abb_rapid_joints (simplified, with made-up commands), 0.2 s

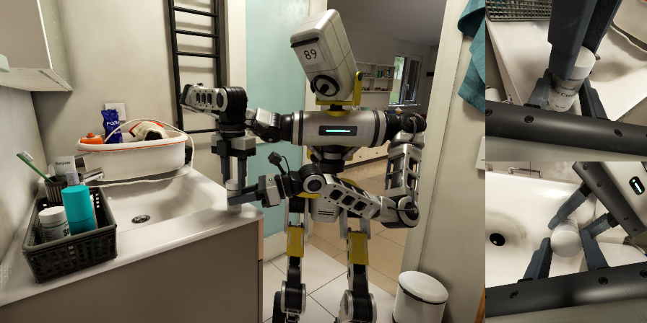R joints -39 118 50 116 -67 87 -110, 371 -287 88, 0 0 -100, 42 91 0, 41. L joints 41 -9 -59 91 -131 44 -14, 372 -288 42, 14 -96 -26, -99 -14 0, 37. Torso joints 313. Camera 955 -129 297, -94 -22 -25, -22 98 -2
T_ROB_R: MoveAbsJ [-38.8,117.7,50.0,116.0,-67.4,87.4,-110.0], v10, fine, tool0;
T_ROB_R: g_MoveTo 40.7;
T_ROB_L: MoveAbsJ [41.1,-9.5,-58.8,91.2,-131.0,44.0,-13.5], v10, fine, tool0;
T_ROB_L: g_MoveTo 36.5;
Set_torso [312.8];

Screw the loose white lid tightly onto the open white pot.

T_ROB_R: MoveAbsJ [-36.6,118.6,46.7,116.2,-66.7,85.6,-83.1], v80, fine, tool0;
T_ROB_R: g_MoveTo 30.8;
T_ROB_L: MoveAbsJ [41.1,-9.5,-58.8,91.1,-131.2,43.8,-13.6], v10, fine, tool0;
T_ROB_L: g_MoveTo 27.2;
